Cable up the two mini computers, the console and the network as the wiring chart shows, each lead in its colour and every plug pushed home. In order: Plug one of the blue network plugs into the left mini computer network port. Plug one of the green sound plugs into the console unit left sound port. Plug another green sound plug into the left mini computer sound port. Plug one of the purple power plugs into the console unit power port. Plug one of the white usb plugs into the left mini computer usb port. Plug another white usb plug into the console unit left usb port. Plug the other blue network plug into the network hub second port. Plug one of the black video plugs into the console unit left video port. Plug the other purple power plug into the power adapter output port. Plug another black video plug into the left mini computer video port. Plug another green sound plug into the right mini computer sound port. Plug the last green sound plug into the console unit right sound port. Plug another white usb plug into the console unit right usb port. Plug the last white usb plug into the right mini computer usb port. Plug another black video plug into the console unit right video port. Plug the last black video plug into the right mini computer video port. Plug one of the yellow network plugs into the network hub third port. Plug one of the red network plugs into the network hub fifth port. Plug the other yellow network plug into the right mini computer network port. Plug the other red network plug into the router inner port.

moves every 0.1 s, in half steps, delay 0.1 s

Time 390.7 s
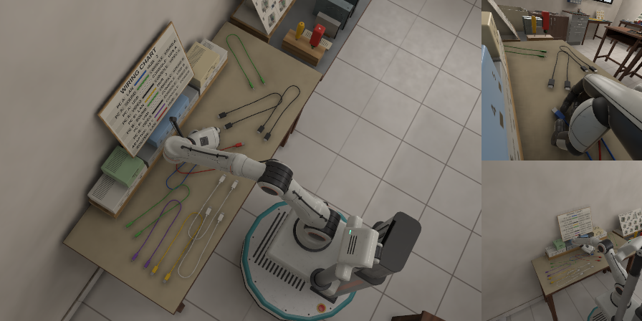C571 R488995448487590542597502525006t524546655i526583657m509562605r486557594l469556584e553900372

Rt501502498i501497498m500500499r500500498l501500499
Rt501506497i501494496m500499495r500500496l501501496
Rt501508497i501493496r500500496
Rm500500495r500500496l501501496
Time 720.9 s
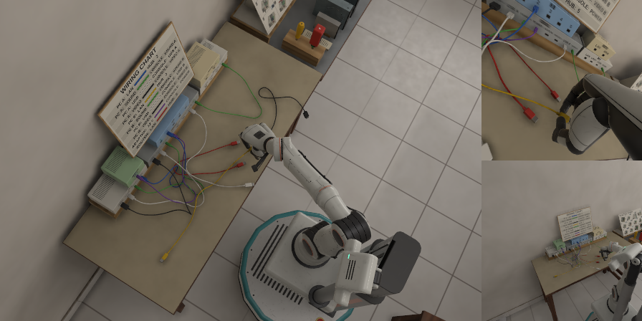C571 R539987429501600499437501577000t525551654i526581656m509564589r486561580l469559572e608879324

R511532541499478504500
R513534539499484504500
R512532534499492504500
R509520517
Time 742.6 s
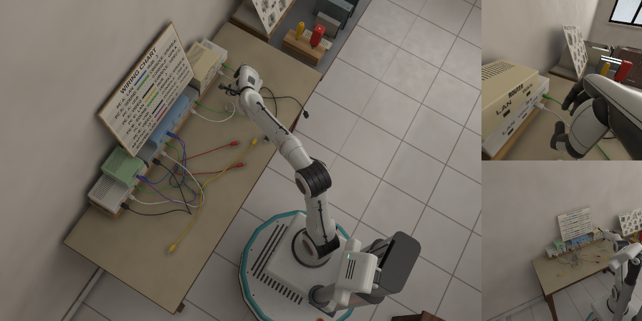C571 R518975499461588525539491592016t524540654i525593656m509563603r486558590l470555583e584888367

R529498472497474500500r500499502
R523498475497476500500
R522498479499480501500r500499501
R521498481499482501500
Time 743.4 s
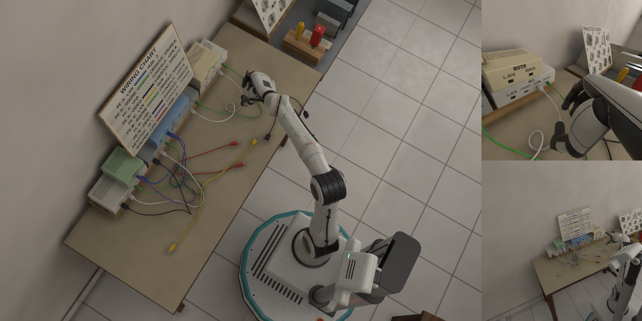C571 R529975488455589508505493600017t524540654i525593656m509562605r486557594l470555585e594883359

R526498472499474501500
R532498469499470501500
R536498465497464500500
R537496461497462500500
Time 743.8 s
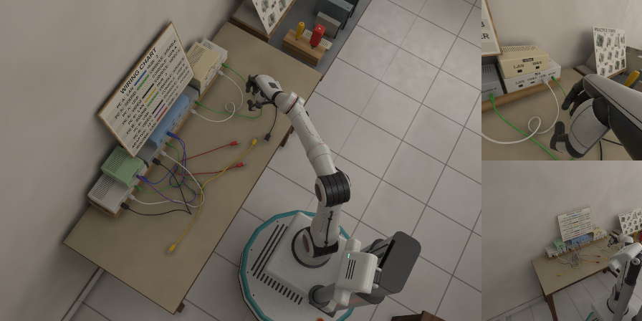C571 R535975481454589499486494599017t524540654i525593656m509562605r486557594l470555585e598882357

R540496461497462500500
R540500461496462499500
R538504462496462499500
R538512459496460499500
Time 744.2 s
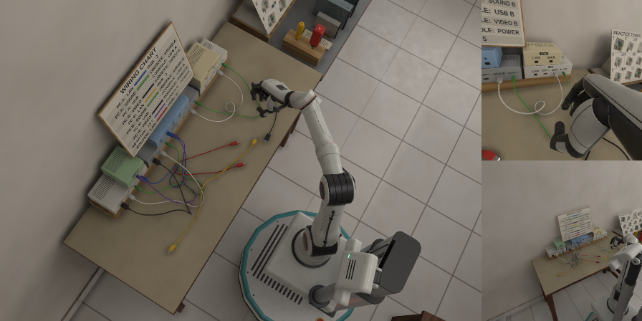C571 R543974473457589486460495591017t524540654i525593656m509562605r486557594l470555585e601882358

R538516459496462499500
R538522459494462497500
R538526459494462497500
R541532459494460497500
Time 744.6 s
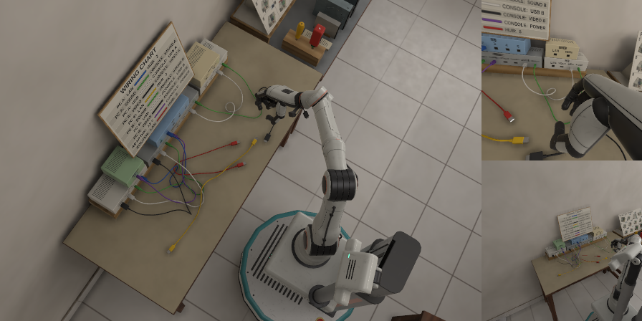C571 R552978463464590474436497577017t524540654i525593656m509562605r486557594l470555585e603884362

R540534461497462497500
R531540466497468497500
R520538475496478499500
R512528487496488499500
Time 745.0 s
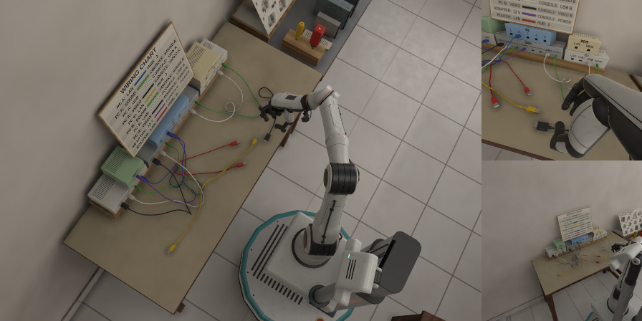C571 R560985455473590465418498557017t524540654i525593656m509562605r486557594l470555585e605886368

R505510494
hold
hold
hold
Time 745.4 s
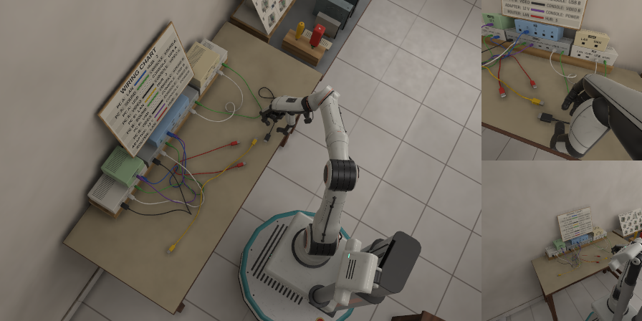C571 R562988453475589462415499553017t524540654i525593656m509562605r486557594l470555585e606888371

hold
R500500497
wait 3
R485512478499498499500
R472526460499496499500
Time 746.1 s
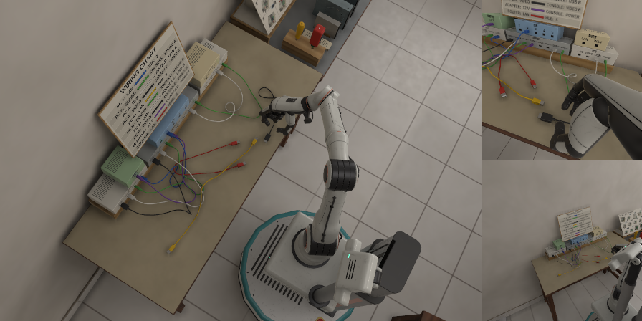C571 R562988453476589462415499553017t524540654i525593656m509562605r486557594l470555585e606888371

R473536464
R488538481500498500500
R497524492
R500508497
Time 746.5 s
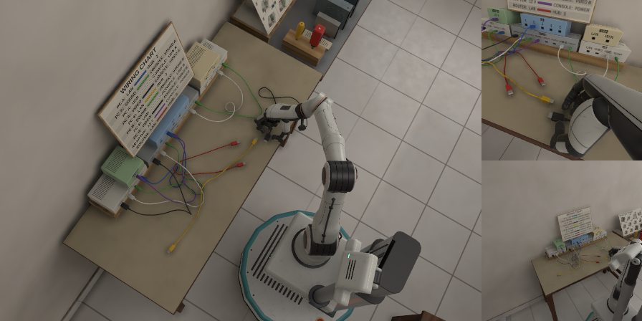C571 R557996447477589461414501551017t524540654i525593656m509562605r486557594l470555585e604887370

hold
hold
Rt500505501i500496501
hold
R500504497i500495500
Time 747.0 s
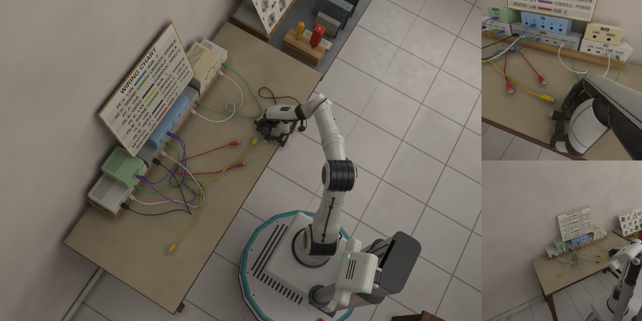C571 R557996447477589461414500551014t524542655i525591657m509562605r486557594l470555585e604887371

Ri501495500
Rt500502500i501495500
Ri501495500
Rt499503500i500495500
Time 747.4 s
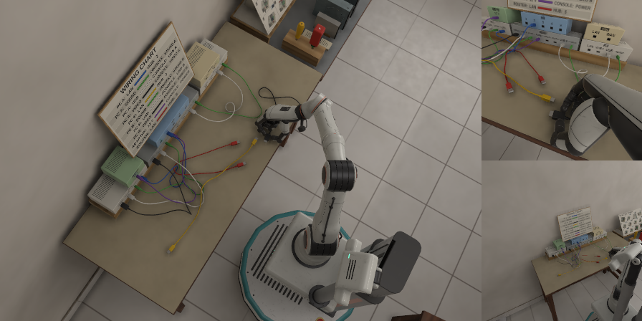C571 R557996447477589461414501551008t525545654i526585657m509562605r486557594l470555585e604887371

Rt500504500i500498500
Rt500502499i500498498m500500499r500500499l500500499
Rt500505498i501495497m500500495r500500496l500500496
Rt500507497i501492496r500500496l501500496
Rm500500495r500500496l501501496
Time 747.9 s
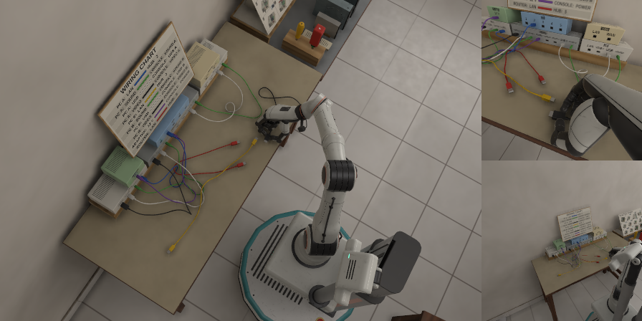C571 R557997447477589461414501551006t525546654i526583656m509562603r486557592l470555583e604887371

Rt500509497i501492497m500500496r500500496l501501496
Rm500500496r500500496
R500500500m500500496r500501496l500501497
Rm500500496r500501496l500501497
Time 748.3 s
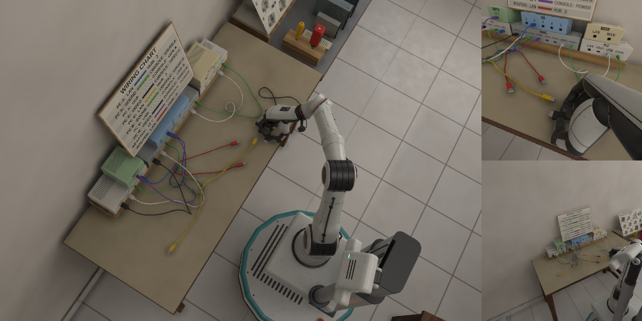C571 R557997447477589461414501551005t525546654i526582656m509562597r486557586l470556578e604887371

Rm500500496r499501496l500501497
Rm500500496r499501497l500501497
hold
Rm500501497r500502498l500501498
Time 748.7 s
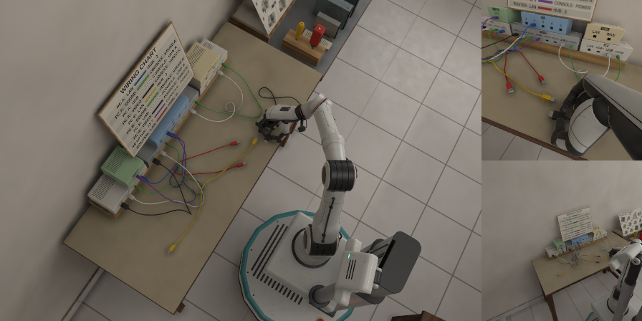C571 R557997447477589461414500551005t525546654i526582656m510563592r486558582l469558574e604887371

hold
R499488499t500513495i502488494m500501499r500502499
R497466497t501514495i503487494
R493440496500504500500r499502499l500501500
